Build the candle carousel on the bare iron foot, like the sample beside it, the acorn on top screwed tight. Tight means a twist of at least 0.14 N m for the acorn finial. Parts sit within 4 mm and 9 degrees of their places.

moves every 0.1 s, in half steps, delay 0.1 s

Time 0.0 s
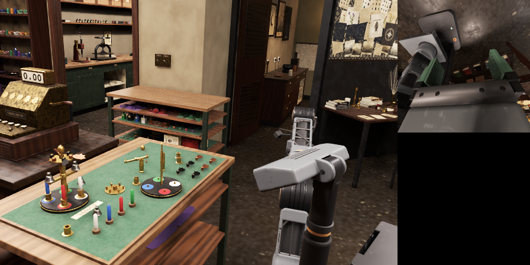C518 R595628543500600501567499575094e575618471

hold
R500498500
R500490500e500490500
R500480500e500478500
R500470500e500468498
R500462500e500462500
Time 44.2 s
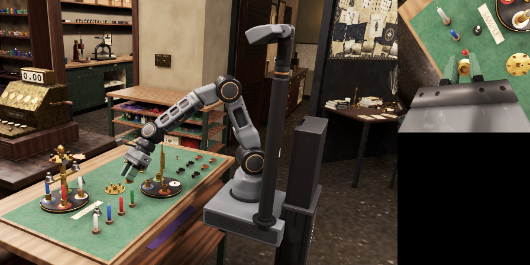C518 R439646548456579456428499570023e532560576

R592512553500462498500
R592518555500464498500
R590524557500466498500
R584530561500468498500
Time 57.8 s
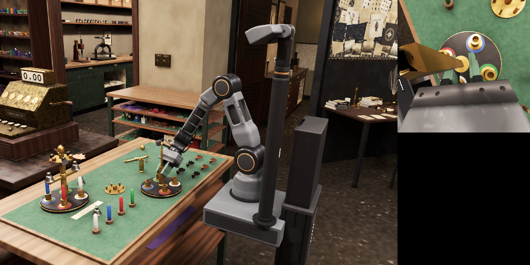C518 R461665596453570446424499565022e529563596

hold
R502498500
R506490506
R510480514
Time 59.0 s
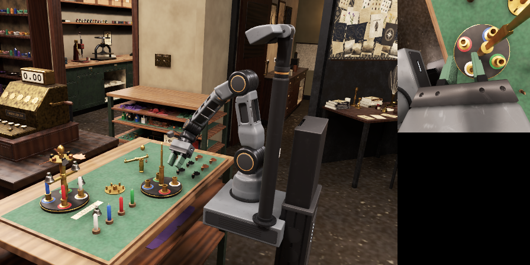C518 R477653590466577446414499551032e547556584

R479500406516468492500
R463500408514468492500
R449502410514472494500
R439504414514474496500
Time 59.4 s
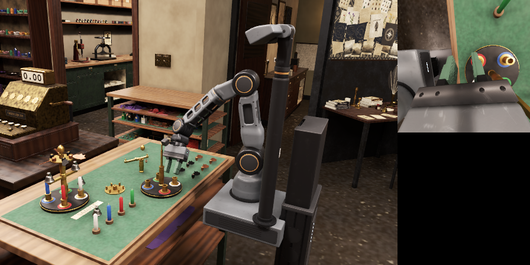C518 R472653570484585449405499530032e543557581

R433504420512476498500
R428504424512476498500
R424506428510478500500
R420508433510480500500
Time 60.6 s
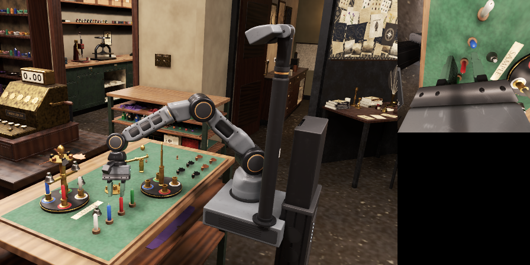C518 R425659529502594466400499492032e500583564

R484508490
hold
hold
hold
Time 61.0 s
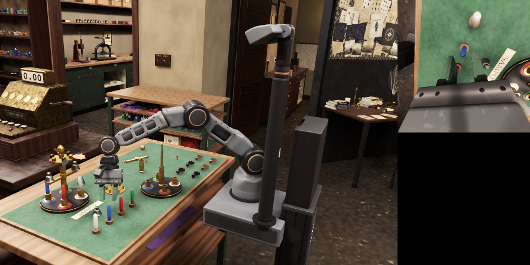C518 R422660527503594466400500492032e498586563

R500508498
R500516494
R502526492
R502532490
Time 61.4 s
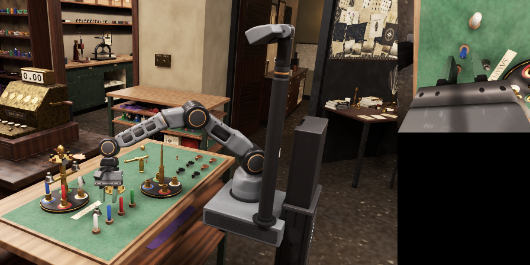C518 R422664526503594466400500492032e497587562

R502534488
R502536488
R502532490
R500524490500500502478
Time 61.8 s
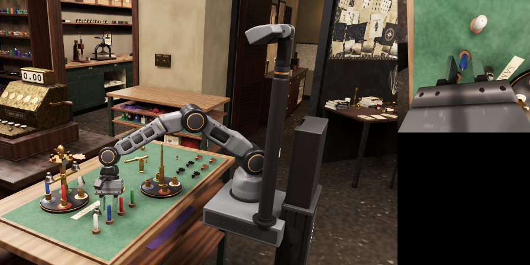C518 R422671524503594466400500492032e495590561

R500514494
hold
R500502500
hold
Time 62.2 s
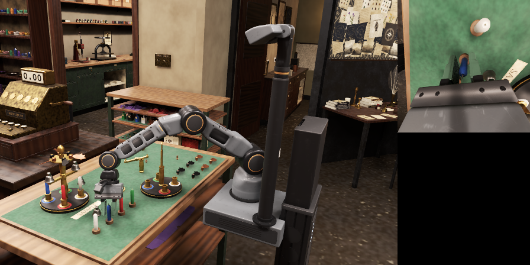C518 R422673523502594466400499492014e495591560

hold
hold
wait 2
R500488500
R500474500
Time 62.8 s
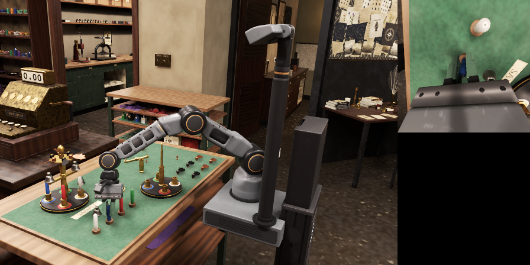C518 R422673523502594466400499492013e495590560

R498460504
R496454514500496500500
R494452540500488500500
R496456568500478500500
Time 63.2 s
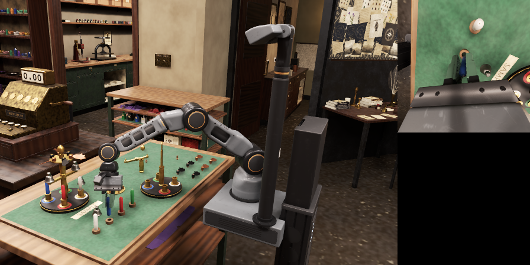C518 R422663527503594466401499488013e497587563

R501464588500472500500
R509476596500468498500
R519484596500466498500
R527490596500466500500
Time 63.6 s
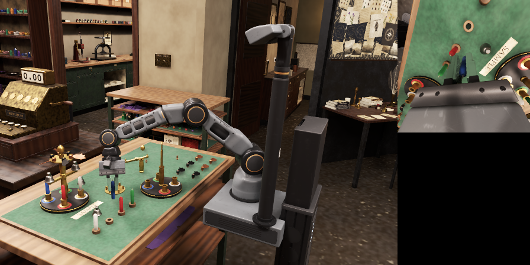C518 R423657547511594468406499465013e498584571

R535496594500466500500
R541498590500466498500
R549502586500466498500
R555504584500468498500
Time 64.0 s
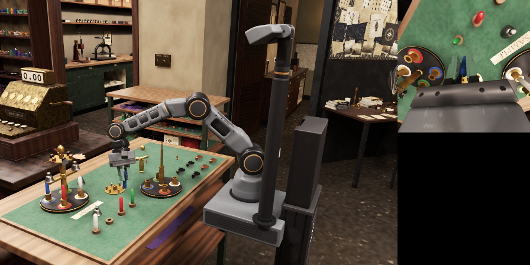C518 R432657567519594471418499443013e501580579

R561506582500470498500
R561508578500472500500
R554510570502478500500
R542510558502484500500
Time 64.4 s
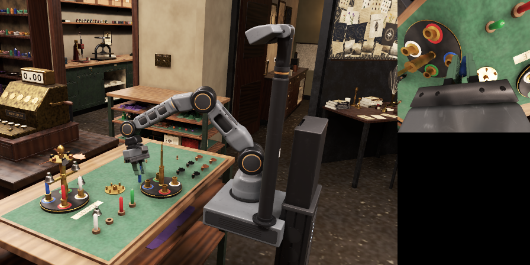C518 R445659584525594476431499427013e507574585

R526508542
R516506530500496498500
R508502516
hold
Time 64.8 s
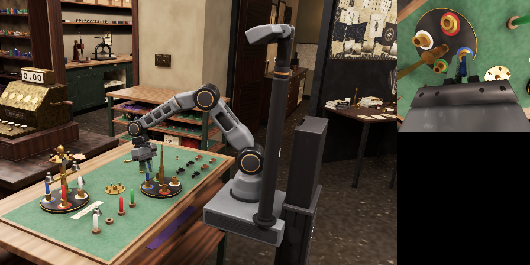C518 R449660590526594477435500424013e509573587

hold
hold
R498502500
R498502500502500502500
R498504500
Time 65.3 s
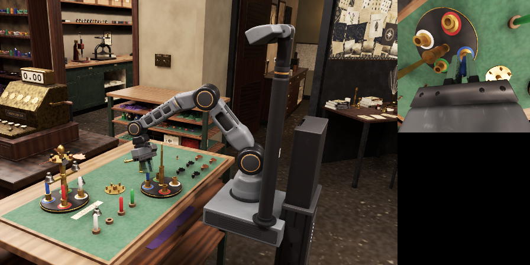C518 R449660590526594478435500424013e509573587

R500506500
R500508500
R500510500
R500512500
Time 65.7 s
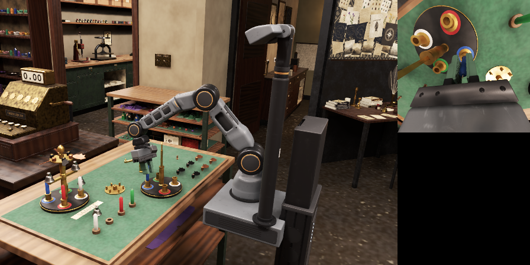C518 R449662590526594478435500424013e508574587

R500512500
R500512500
R500510500
R500510500
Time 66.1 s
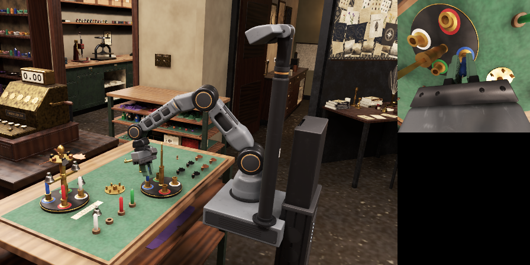C518 R449664591526594478435500424013e507575588

R500508500
R500506500500500500510
hold
hold
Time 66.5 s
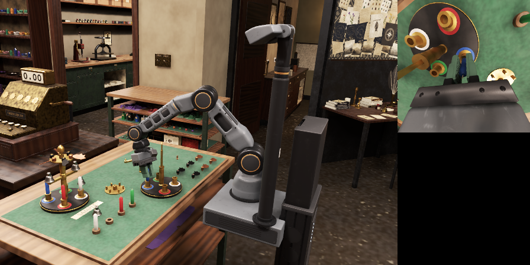C518 R449666591526594478435500424013e507575588

hold
hold
hold
hold
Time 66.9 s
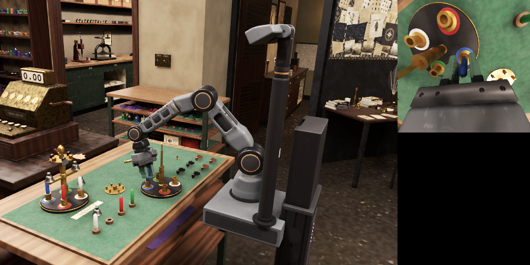C518 R449666590526594478435500424023e507575588

hold
R496488502
R492472504
R486454510
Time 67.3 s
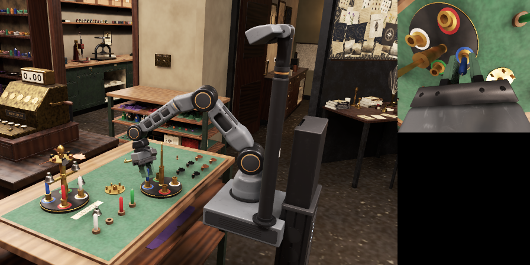C518 R448663591526594478435500424023e507575588

R482442512
R478440500502498502500
R476446482504494506508
R472460450508490510500
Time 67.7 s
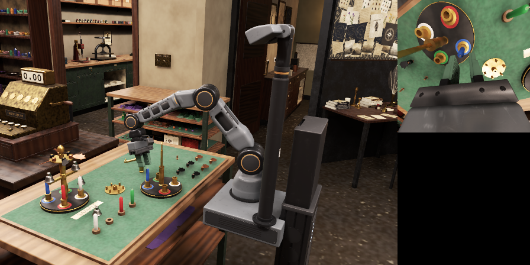C518 R443651591524595480436500423023e509573587

R467474422510486514500
R467490406512484516500
R469502404512484518500
R473514404510486518500
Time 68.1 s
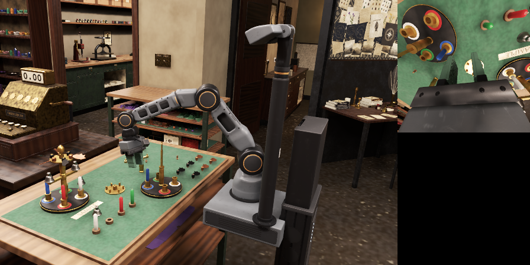C518 R436648572515598491445500416031e509572577

R475522404508486516500
R477530406508486516500
R479536410506488516500
R485536422504490512500
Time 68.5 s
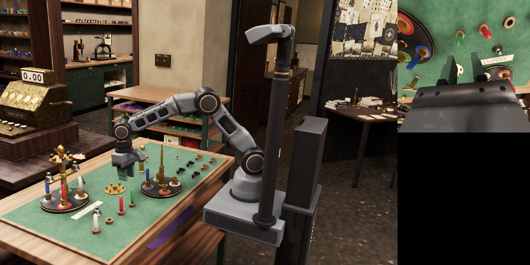C518 R431654551503600498454500411031e507575568

R490534436504492508500
R494528456502496506500
R498520472
R500510488
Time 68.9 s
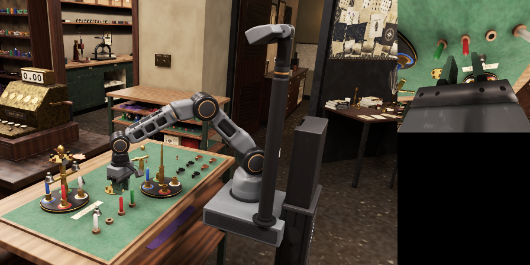C518 R430660541499600500457500410031e505578562

R500502496
R500500500
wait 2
R500506500
R500516498
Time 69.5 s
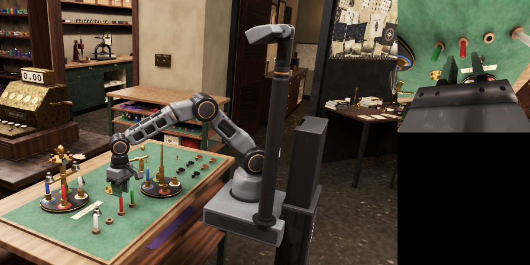C518 R430661540499600500457499410031e505578562

R500526498
R500534500
R502538502
R500538502
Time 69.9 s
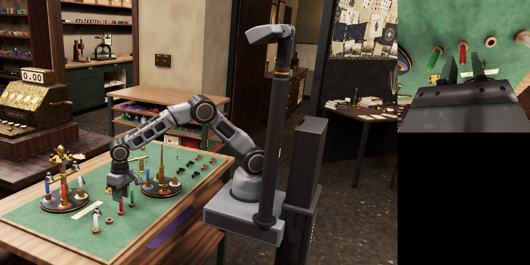C518 R430668540499600500457499410031e503580562

R500534502
R500526500500500500478
R500514500
R500508500
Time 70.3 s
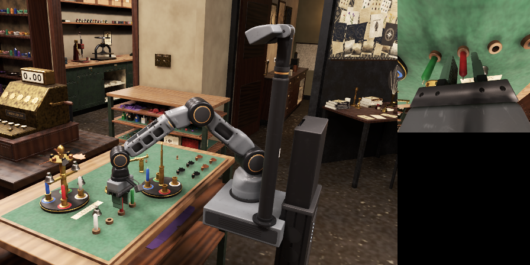C518 R430673540499600500457499410031e501583561

hold
hold
hold
hold
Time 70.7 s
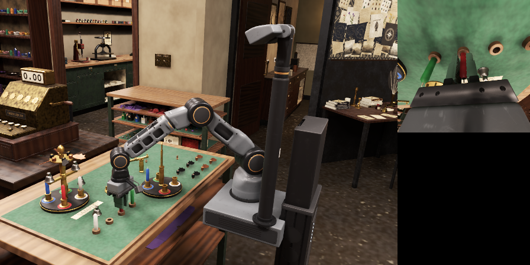C518 R430674540499600500457500410013e501583561

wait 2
R500486498
R500472498
R504462502500504500500
R514456508500510500500
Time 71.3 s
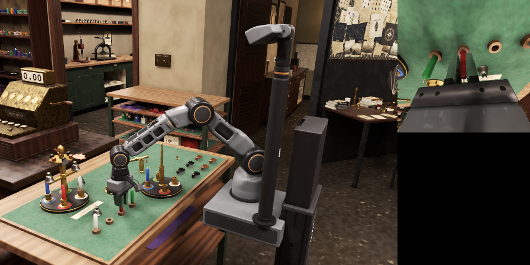C518 R430670540499600500457500410013e503581561

R542452524500526500500
R568454538500542500500
R586462543500552500500
R592472543500556498500
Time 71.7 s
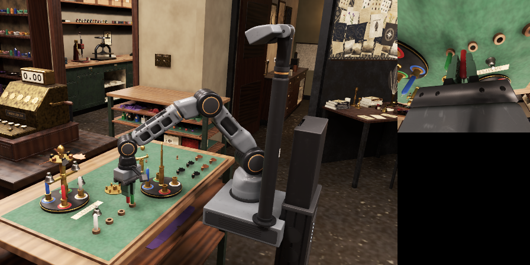C518 R441660546499600500437499422013e515569566

R596480543500560498500
R596486545500562498500
R592494551500562500500
R582500559500560500500
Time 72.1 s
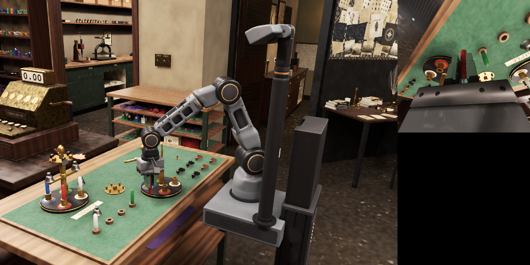C518 R461656555499600499410499457013e533560573

R554508576500550498500
R525514586500538498500
R499518584500524498500
R486514572502512500500
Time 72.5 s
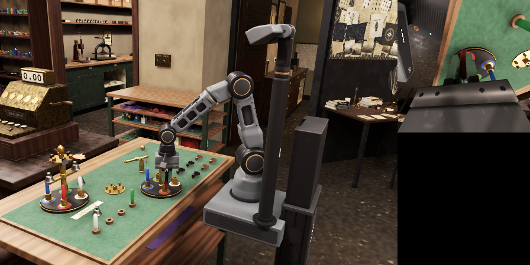C518 R471658572499600499401499490013e538558577

R482510552502504500500
R484508534
R490504518
hold
